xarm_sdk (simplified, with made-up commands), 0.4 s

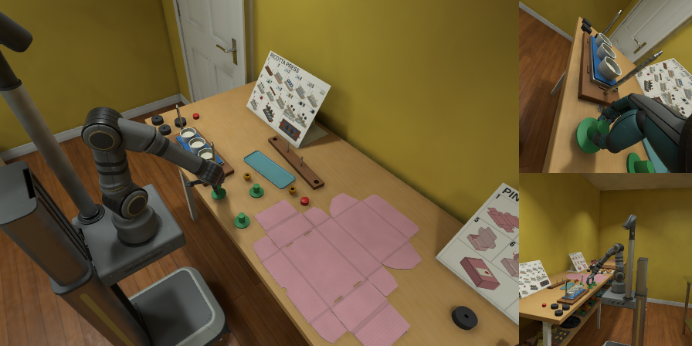R 358 -17 932, 0 0 -100, 61 79 0, 17, tips 13 25 104, 20 55 105, 6 55 104. Base. Camera 42 -739 1780, 41 58 -71, 82 -58 0
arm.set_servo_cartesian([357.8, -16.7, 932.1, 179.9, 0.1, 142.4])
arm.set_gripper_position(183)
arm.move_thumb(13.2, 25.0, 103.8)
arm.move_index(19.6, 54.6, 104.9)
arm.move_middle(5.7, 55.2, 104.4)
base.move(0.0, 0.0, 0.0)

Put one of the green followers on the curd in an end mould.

arm.set_servo_cartesian([342.8, 46.0, 994.2, 179.9, 0.2, 137.4])
arm.set_gripper_position(30)
arm.move_thumb(14.0, 34.6, 101.3)
arm.move_index(18.8, 49.3, 103.5)
arm.move_middle(5.4, 50.4, 102.6)
base.move(0.2, 0.0, 0.0)
